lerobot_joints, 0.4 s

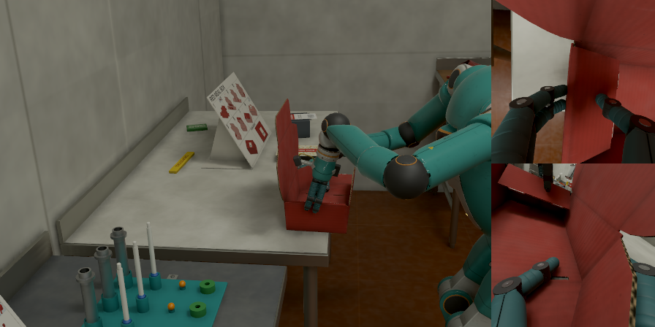R joints 43 42 -27 93 107 -37 0, 557 -57 825, 37 89 -25, 87 -25 43, 46, tips 0 -28 144, 12 39 147, -12 32 146. L joints 81 63 -52 113 -109 87 -26, 522 181 880, 27 -6 -96, -3 -100 6, 38, tips 0 40 146, 12 -14 146, -12 -15 147. Torso joints 422. Base. Camera 436 1627 1548, 17 -92 -35, -99 -16 -5
{"right_j1.pos": 43.2, "right_j2.pos": 42.0, "right_j3.pos": -27.2, "right_j4.pos": 92.7, "right_j5.pos": 106.8, "right_j6.pos": -37.0, "right_j7.pos": -0.5, "right_grip.pos": 37, "right_thumb_x.pos": 0.0, "right_thumb_y.pos": -27.8, "right_thumb_z.pos": 144.2, "right_index_x.pos": 11.5, "right_index_y.pos": 39.1, "right_index_z.pos": 147.1, "right_middle_x.pos": -11.5, "right_middle_y.pos": 31.9, "right_middle_z.pos": 146.2, "left_j1.pos": 80.5, "left_j2.pos": 63.0, "left_j3.pos": -52.0, "left_j4.pos": 112.5, "left_j5.pos": -109.3, "left_j6.pos": 87.2, "left_j7.pos": -26.4, "left_grip.pos": 30, "left_thumb_x.pos": 0.0, "left_thumb_y.pos": 40.3, "left_thumb_z.pos": 145.9, "left_index_x.pos": 11.5, "left_index_y.pos": -14.4, "left_index_z.pos": 146.4, "left_middle_x.pos": -11.5, "left_middle_y.pos": -15.5, "left_middle_z.pos": 146.8, "t1.pos": 421.9, "forward.pos": 0.0, "left.pos": 0.0, "turn_left.pos": 0.0}

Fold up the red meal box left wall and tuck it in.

{"right_j1.pos": 42.4, "right_j2.pos": 40.5, "right_j3.pos": -26.7, "right_j4.pos": 90.6, "right_j5.pos": 107.1, "right_j6.pos": -37.8, "right_j7.pos": -5.2, "right_grip.pos": 40, "right_thumb_x.pos": 0.0, "right_thumb_y.pos": -34.7, "right_thumb_z.pos": 145.5, "right_index_x.pos": 11.5, "right_index_y.pos": 33.9, "right_index_z.pos": 146.8, "right_middle_x.pos": -11.5, "right_middle_y.pos": 31.5, "right_middle_z.pos": 146.2, "left_j1.pos": 79.1, "left_j2.pos": 61.0, "left_j3.pos": -54.9, "left_j4.pos": 113.7, "left_j5.pos": -117.5, "left_j6.pos": 85.7, "left_j7.pos": -23.1, "left_grip.pos": 35, "left_thumb_x.pos": 0.0, "left_thumb_y.pos": 48.4, "left_thumb_z.pos": 145.8, "left_index_x.pos": 11.5, "left_index_y.pos": -11.4, "left_index_z.pos": 145.4, "left_middle_x.pos": -11.5, "left_middle_y.pos": -11.1, "left_middle_z.pos": 144.9, "t1.pos": 420.9, "forward.pos": 0.0, "left.pos": 0.0, "turn_left.pos": 0.0}
